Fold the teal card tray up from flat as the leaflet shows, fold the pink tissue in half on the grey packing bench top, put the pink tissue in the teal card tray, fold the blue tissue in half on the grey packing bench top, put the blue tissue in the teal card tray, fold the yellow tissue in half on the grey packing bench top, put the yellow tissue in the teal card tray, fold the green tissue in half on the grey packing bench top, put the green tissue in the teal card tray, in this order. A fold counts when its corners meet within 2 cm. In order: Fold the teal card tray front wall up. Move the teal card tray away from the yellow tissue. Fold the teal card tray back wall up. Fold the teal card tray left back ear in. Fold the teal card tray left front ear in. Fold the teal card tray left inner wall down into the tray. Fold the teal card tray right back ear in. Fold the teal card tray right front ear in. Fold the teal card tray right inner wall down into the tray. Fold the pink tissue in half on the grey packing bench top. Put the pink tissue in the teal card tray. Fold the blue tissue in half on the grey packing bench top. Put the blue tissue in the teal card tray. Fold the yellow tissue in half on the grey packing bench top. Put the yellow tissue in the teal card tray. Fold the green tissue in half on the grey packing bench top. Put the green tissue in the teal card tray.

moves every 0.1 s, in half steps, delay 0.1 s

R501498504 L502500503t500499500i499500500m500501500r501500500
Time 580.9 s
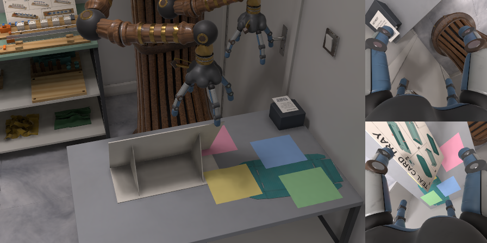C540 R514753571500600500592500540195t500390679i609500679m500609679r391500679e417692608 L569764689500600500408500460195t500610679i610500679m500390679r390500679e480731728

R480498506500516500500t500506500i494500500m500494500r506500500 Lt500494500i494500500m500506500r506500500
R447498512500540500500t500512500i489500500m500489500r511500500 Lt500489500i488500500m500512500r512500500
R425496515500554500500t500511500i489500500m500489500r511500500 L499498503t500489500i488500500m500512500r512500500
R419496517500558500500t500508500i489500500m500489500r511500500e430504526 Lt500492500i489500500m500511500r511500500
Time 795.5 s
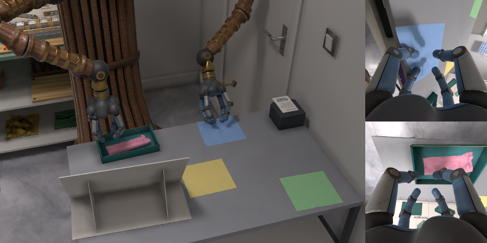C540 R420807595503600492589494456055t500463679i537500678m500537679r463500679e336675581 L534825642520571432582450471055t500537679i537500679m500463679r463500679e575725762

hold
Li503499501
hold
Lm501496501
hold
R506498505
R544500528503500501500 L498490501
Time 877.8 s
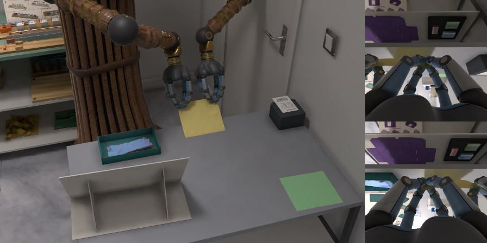C540 R493811652513587453585466460006t500488679i513500679m499513679r486501679e441696606 L529811662513587453551535578006t500511679i510500678m499486678r487497678e578705769

R498430504533500509500i493500496e441462453 L497430502534500511500t500495498i494500497m501505498e500360412
R504442488528500510500m501494497r506499497 L502444489530500508500m501504498r505503498
R508466463527500508500t500503498i495500497m501496497r504498497 L510460462530500508500t500496498i495500498r504503498
R515492437527502508500t500502499i496500498m501497498r503498498 L514486435528500510500i496501498m501503499
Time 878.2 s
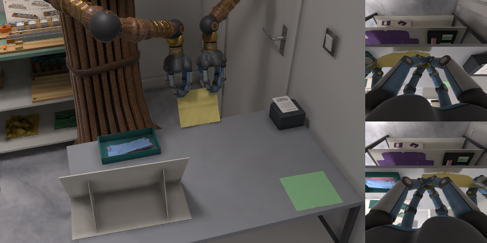C540 R493797653507597476587482454004t500489679i512500679m499512679r487502679e427688595 L529798663507597476550518585006t500511679i511499679m499485678r487497678e579677750

R522510419527500508500m501498499 L521506418527500508500t500497498i497501498m501502499r503503499
R525522410526500506500i497501499r503498499e445532470 L525518410526500506500i497500499m501501499r502502499
R523528409523500506500e459532479 L524526408522500507500t500498499i498500499r501502499
R522534412517500503500t500501499i498501499m501498499r502499499 L521532410516500506500m501501500
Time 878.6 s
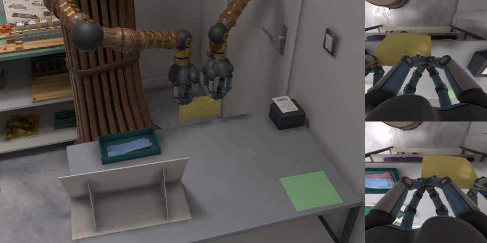C540 R496798640501600494587496451005t500489679i512499679m499513679r486501679e414692587 L533798650502600494549504587007t500511679i510500678m499485678r487498679e576672726

R523542414511500502500 L522542412511500502500i499500499m501501500r501502500e480556412
R522548415506500501500i498500499m501499499 L523548416507500500500e477556417
R521554418502500499500 L522554419e475562425
R518558427t500502499i497500498m501497499r503499499 L520558426e478566440
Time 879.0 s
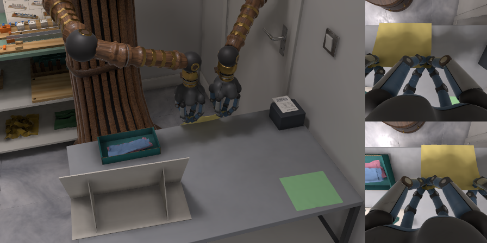C540 R502806620498600506587505452006t500488679i512500679m499513679r486501679e410701586 L538806630498600506549496587008t500512680i511499679m500484679r487498679e572684707

R515560437493502497500t500503499i495500498m501496498r504499498 L516560438492500496500m500501500
R507550461484500494500t500504499m501495498r505499498 L511550463484500494500t500498499
R499526496473500492500t500503499m501496498r504499498 L502528496472500490500e511506524
R492502530463500489500i496500498m501497499 L493502529465500488500r501502499
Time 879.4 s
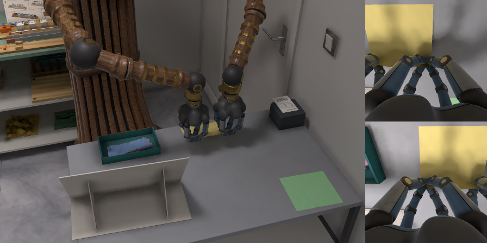C540 R506820605498600505587504451005t500488679i512500679m499513679r487501679e412709588 L542819615498600505549497587008t500512680i511499679m500484679r487498679e569696699

R484486555462500487500r503499499e527458508 L484486555462500487500
R482484556469500490500t500502499i497500499m501498499 L481484554467500491500
R490490528r502499499 L486490529
R497498507i497501499
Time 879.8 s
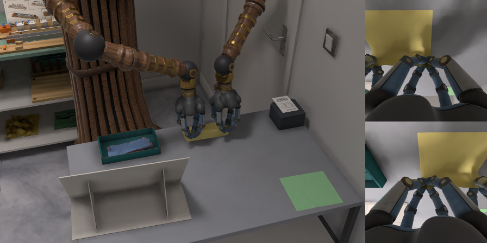C540 R504820612507597478587484453005t500489679i512499679m499513679r487501679e416701589 L541820622507597478550515585008t500512680i511499679m500484679r487498679e575691713

Rt500502499 L497500495500500500500
Ri497500498
Rm501498499
hold
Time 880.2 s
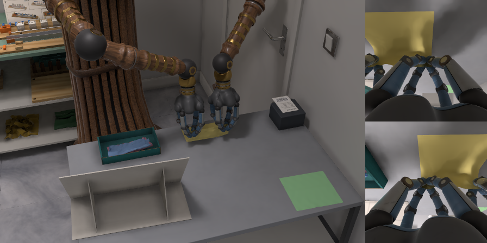C540 R504820612507597477587483453006t500489679i512500680m499514679r486501679e417701589 L540820622507597477550517585008t500512680i511499679m499484679r487498679e575691714

L498498504
R497498502i497500499 L498498504i499501500
R497498502 L498498504
hold
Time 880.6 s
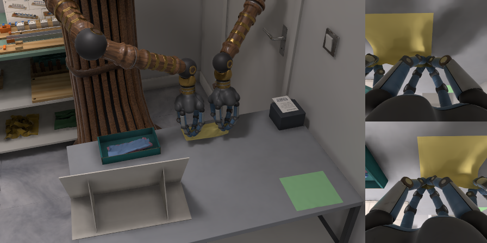C540 R504819613507597477587483453005t500489679i512500680m500514679r486501679e417701589 L540820623507597477550517585008t500512680i511499679m499484679r487498679e575691715

hold
hold
hold
hold
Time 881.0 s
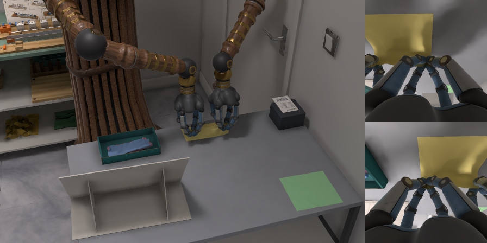C540 R504819613507597477587483453005t500489679i512500680m499514679r486501679e417701589 L540819623507597477550517585008t500512680i512500679m500484679r487498679e575691715

hold
hold
hold
hold
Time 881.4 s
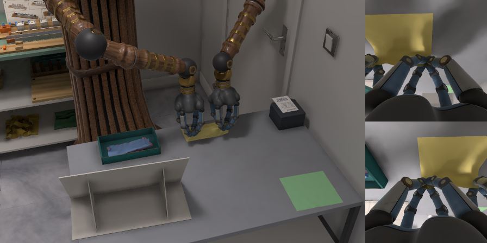C540 R504819613507597477587483453005t500489679i512500680m499514679r486501679e417701589 L540819623507597477550517585008t500512680i512500679m500484679r487498679e575691715

hold
hold
hold
hold
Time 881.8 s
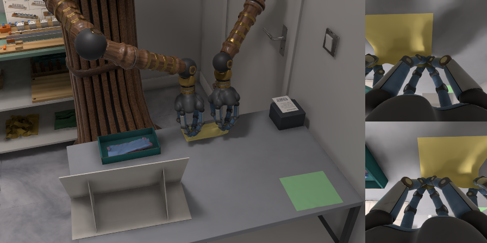C540 R504819613507597477587483453005t500489679i512500680m499514679r486501679e417701589 L540819623507597477550517585008t500512680i512500679m500484679r487498679e575691715

hold
R490498521485498496500 L493498525485500496500
R483496543470498492500 L486496546470498492500e522556596
R483496553462498490500 L482496556463498489500i498500499
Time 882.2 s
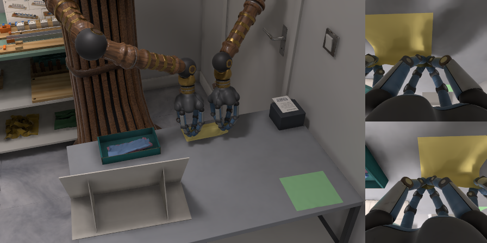C540 R504820614508596473587480454005t500489679i512500680m499514679r486501679e418701590 L540820624508596473550520584008t500512680i512500679m500484679r487498679e576692719

R485500549460500488500e562506540 L485500549460498488500m500500499
R485508542460500488500e567518548 L483508543460500488500
R486512539460500488500e570528556 L482512541460500488500
R484518540460500488500e571542565 L484516540459500487500
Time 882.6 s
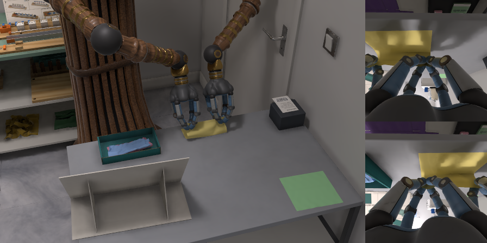C540 R501819623516584448585461463006t500489679i512500680m499514679r486501679e431701598 L538820634515584448551538577008t500512680i511499679m500484679r487498679e579711746

R484520540460500488500e569554572 L484518540459500487500
R487524538462500490500e565558577 L484522540460498488500
R487526533463502489500e557564580 L486524536460500488500
R488524525470502492500 L488524528469500490500
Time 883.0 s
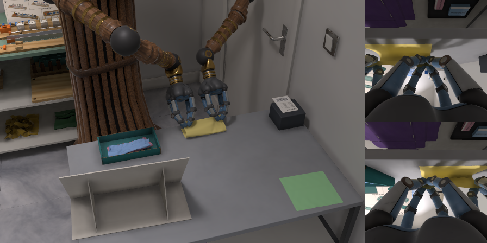C540 R499823631522564427581446477006t500489679i512500680m499514679r487501679e445711612 L535823642522564427555554564009t500512680i511499679m500484678r487498679e568736776

R492518517479500495500 L488520518479500495500
R496510508489500498500 L493510507489500498500
R497504502
L498500501
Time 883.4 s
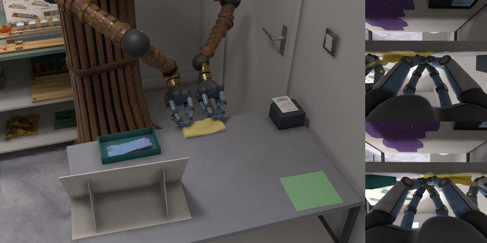C540 R497826635525551417578439486006t500489679i512500680m499514679r487501679e451720623 L533827646524551417557561555009t500512680i511499679m500484678r487498679e554751792

hold
hold
hold
L497498499
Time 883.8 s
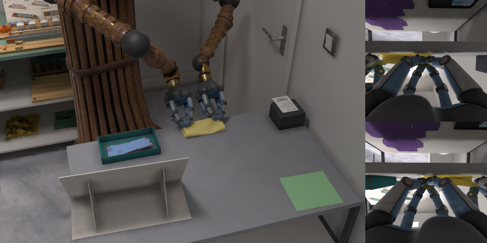C540 R497827635524550417578439486006t500489679i512500680m499514679r487501679e451721623 L534827646524550417557561554009t500512680i511499679m499484678r487498679e553751793

R496500498
hold
R497498499 L497498499
hold
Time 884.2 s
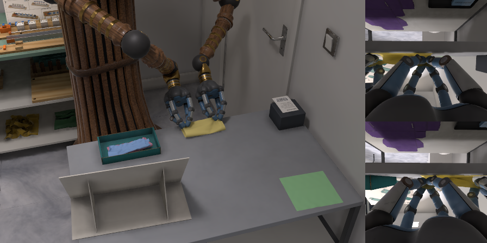C540 R497827634524550417578439486006t500489679i512500680m499514679r487501679e451721623 L534827646524550417557561554009t500512680i511499679m499484678r487498679e553751792

hold
hold
R497496499t500501499i498500498m501499499r501499499 L497496499i499501499r500502500
R499494498t500494500i505500499m501505500r494499500 L499494498t500506500i506501500m501495501r494502501
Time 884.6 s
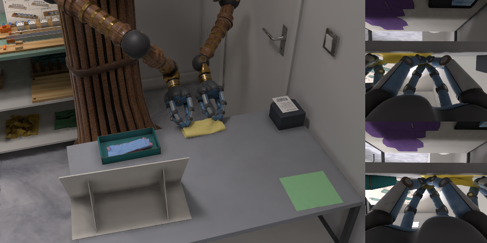C540 R497827634524550417578439486006t500489679i512500680m499514679r487501679e451721623 L534827646524550417557561554009t500512680i511499679m499484678r487498679e553751792

R498494501t500484501i517500500m500516501r483499501 L498492501t500513500i518501501m501485501r483502501
R498494504t500481500i523500499m500522500r478499500 L498494504t500527502i524501500m500480500r478501500
R495494511t500481499i520500500m500518500r482500500 L495496511t500519499i520500500m500484500r482500500
R492496517i514500500m500511500 L492496517
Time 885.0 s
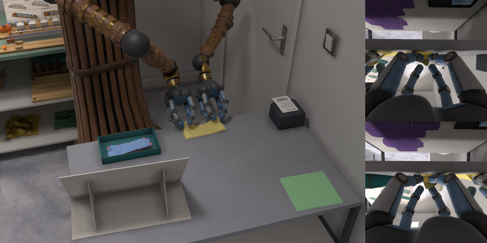C540 R497826634524550417578439486033t500474680i525500678m500526679r473500679e451720622 L534826646524550417558561554035t500527680i526500679m500472679r473500679e554750792

R489500527t500494500i511498502e510504515 L489500527t500504499i510501501
R487500531503500501500i510497502r498500500 L490498531502500499500t500503500
R486494529515500504500t500497501 L493492529515500504500t500504501
R488488521528500510500i506498501 L496486522528500510500t500502501i504501501
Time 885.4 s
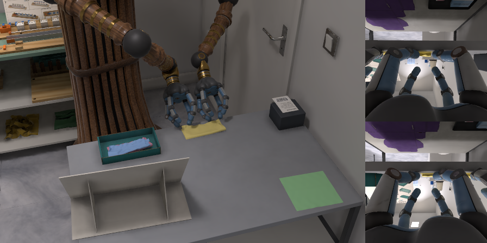C540 R496825639525551417578439486053t500464678i537501678m500537679r463500679e452721624 L532825651525550417558561554054t500536678i537499678m500463679r463500679e552749797

R495482506537500511500i501499500e461456437 L495480506538500510500i500500501
R498480497542500512500i497500500e449448426 L498480497544500511500t500499500i498500500
R498478494545500513500t500501500i496501500e437454422 L499478491546500514500
R499480488545500513500e433458427 L502480489545500513500
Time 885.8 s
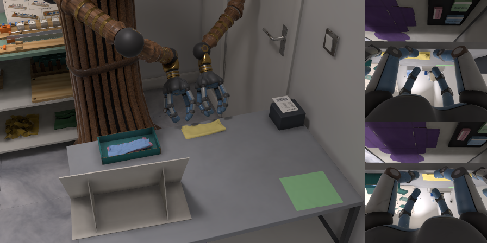C540 R495823642520571433582451472056t500462679i540499679m500537679r463500679e444713612 L532823654520571433553549569056t500538679i539500679m500463679r463500679e570729780

R501482484543500514500 L501482484544502511500
R503486483542500512500 L502484482542500512500e529374351
R505486482542500512500 L502486479543500514500
R505492479543500514500 L503490476544500511500
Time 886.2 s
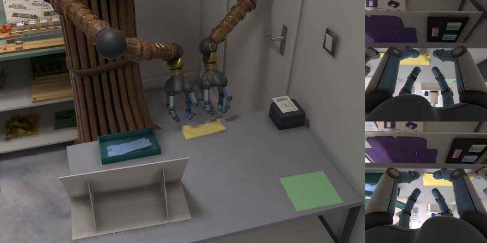C540 R495820640512590459586470459055t500463679i538500679m500537679r462500679e430706598 L533820652512590459550530581055t500538679i538500679m500463679r463500679e580703750

R506498477543500517500e463506477 L505492472544500508500e485436372
R507500475544502518500e454518476 L506498469549498508500e484496399
R509500474549502518500e455534480 L506500469553498510500e480532404
R506500477543502514500 L502500474544500508500e477530414
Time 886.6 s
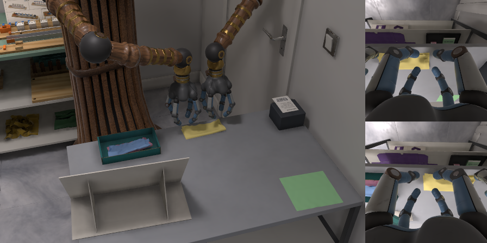C540 R496820636499599489588495452055t500463679i538500679m500537679r462500679e418706591 L534820647506599491548505588055t500538679i538500679m500463679r463500679e578691725

R504500488525500507500 L497498485523500506500e488514447
hold
L498496504502500499500
hold
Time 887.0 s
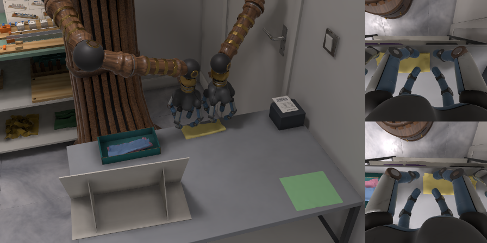C540 R497820633492599509587511453055t500463679i538500679m500537679r462500679e414711589 L534820644501599511548490587055t500538679i538500679m500463679r463500679e575694714

hold
hold
hold
R496500498 L497500499
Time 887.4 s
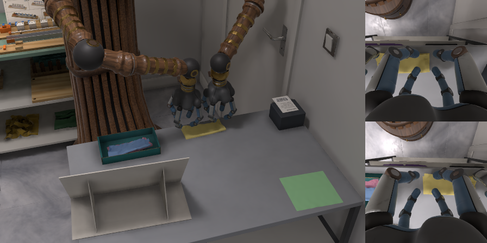C540 R497820634492599509587511453055t500463679i538500679m500537679r462500679e414711589 L534820645502599512548489587055t500538679i538500679m500463679r463500679e575694714

hold
L497498499
hold
hold
R498526501 L499526503
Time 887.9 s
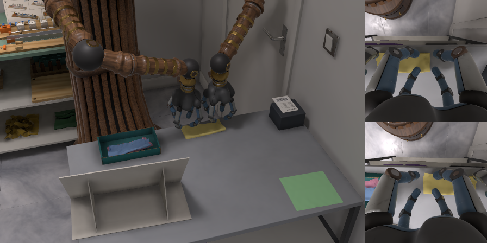C540 R497820633492599509587511453055t500463679i538500679m500537679r462500679e413711589 L534820644502599512548489587055t500538679i538500679m500463679r463500679e575694713

R498550504 L502548506
R498544504 L501542504
R498520501 L499520503
R497506499
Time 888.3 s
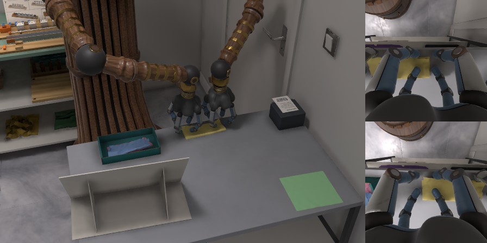C540 R497829634492599509587511453054t500463679i538500679m500537679r462500679e414717590 L535828645502599512548489587055t500538679i538500679m500463679r463500679e574699713

L497500502
R496502505500502500500 L498500504
R494502509m500502501e507498503 L496500508
R493502515 L495500513
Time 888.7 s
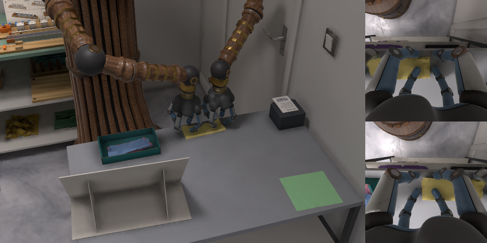C540 R497829634493599509587510452053t500463679i538500679m500536678r462500679e414717590 L535829645502599511548489587055t500538679i538500679m500463678r463500679e575700713

R492500520 L494500519m500499501e500496500
R490500524m501503502 L493500522m500498501
R489502522 L492500520500502500500
R490502521 L491500523m501498501
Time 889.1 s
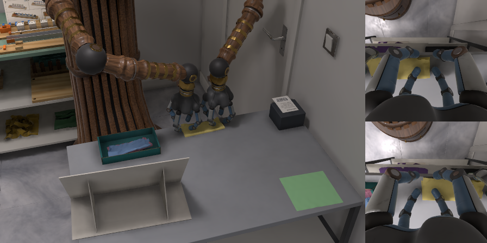C540 R496829637493599508587510452054t500463679i538500679m500536678r462500679e415716591 L534829648502599511548489587055t500538679i538500679m499463679r463500679e575699715

R491502523m501503501 L491500523
R491502523 L493500522
R490502521501502502500 L492500520
R491502518 L494500516
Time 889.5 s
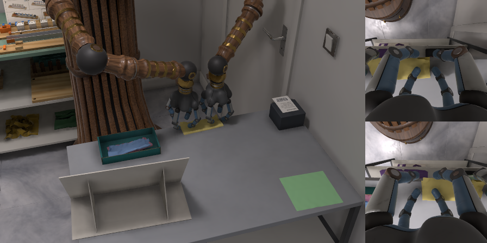C540 R495829642493599508587510452054t500463679i538500679m500537678r462500679e415717591 L533829653502599511549490587055t500538679i538500679m500463679r463500679e576699718

R493502515 L496500512
L496500508
Lm501498501
Rm502503502
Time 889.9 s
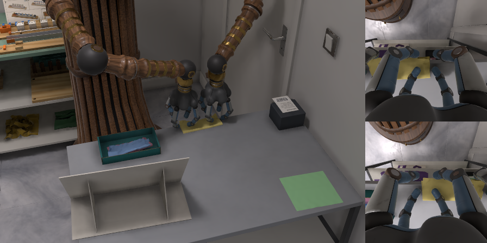C540 R494829644493599508587510451055t500463679i538500679m500537678r462500679e416717591 L532829655502599511548490587055t500538679i538500679m500463679r463500679e576698720

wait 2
Lm502497501
R495504503491498497500 L498502504491500497500e503500512
R493506507472498488500e526476509 L497504507471502496500e512492543
R491508511460498481500e537472516 L496506512455502495500
R492508513456500482500e549482525 L496506515452502494500e514548619
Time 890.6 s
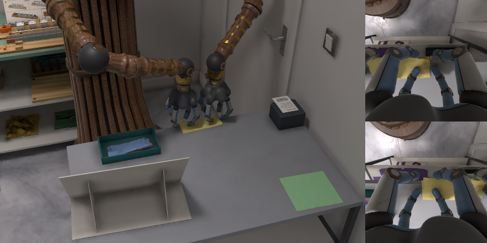C540 R494829644497600499587502451054t500463679i538500679m501537679r462500679e418715592 L532829655503600501549498587055t500538679i538500679m501463678r463500679e578697724

R492508510455500485500e559496537 L494508512453500491500m499500501e506580632
R496510508457500486500m499501500e565504545 L495510506453500488500m499501500e491596632
R496512505457500486500m499498499e567512556 L493510505455500487500m499502499e478602631
R496512505455500487500 L495510503454500486500e462608635
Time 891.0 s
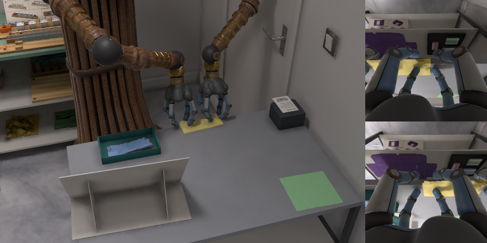C540 R494831645509594467586476455057t500463679i538500679m501540680r462500679e430713599 L532831656509594467550524583057t500538679i538500679m501461680r463500679e579711750

R496512505453500488500 L495510503452498487500e444614641
R497512502452500487500 L497512502452498487500e426618643
R498512501452500487500t500505500i495500500m500494500r504500500 L497510499452500487500t500495500i495500500m500504500r505500500e407616637
R499510498455500487500t500510500i489500500m500489500r510500500 L496508498454500486500t500490500i490500500m500510500r511500500e394608624
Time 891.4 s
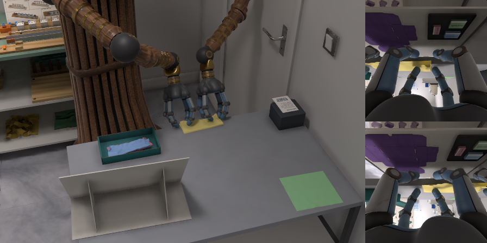C540 R494834645518577438583454467055t500463679i538500679m500538679r462500679e444718613 L532834656517577439553545572056t500538679i538500679m500463679r463500679e568734779

R499508498459500489500t500512500i487500500r512500500 L498506497457498486500t500488500i488500500m500512500r513500500e395592601
R498504501470500492500t500512500i487500499m500502499r512500500 L496504501467500491500t500488500i487500500m500512500r513500500
R498502504479500495500t500513500i486500500r500499500 L494502502479500495500t500488500i487500500m500513500r503500500e445540543
R499500503488500496500t500503499i498500498m500495498r503499498 L497498502488500496500t500491500i489499499m500502499r503501498
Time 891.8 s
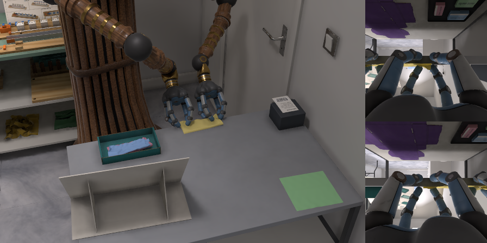C540 R494835644523555419578441482035t500476679i525500679m500530680r472501680e453727628 L532834655523554419558559556032t500525679i527501680m500473679r473499680e549753800

R500498500t500500497i496500496m500488497r506499496 L498496501t500496498i491498496m501508496r510501496
R499494498t500503497i490501494m500482496r513500496 L499496498t500495497i488498494m501512495r515500496
R497494502t500505498m500487497r512500497 L497494499
R498494504t500503500i495500499m500494499r507500498 Lm501508497
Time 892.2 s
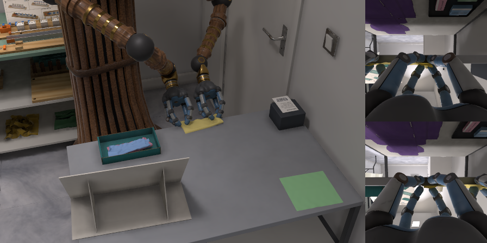C540 R494834644524550417578439486021t500482677i518500676m500522676r478500677e454728631 L531834655523550416559561553016t500516678i518502678m499481678r481499678e544755803

Ri499500500 L498496501
R499496503r502499499 L497496502t500499500
R498496504t500501500i499500500m500499500 L497496502
R498496504m500498500r502499500 L497496502
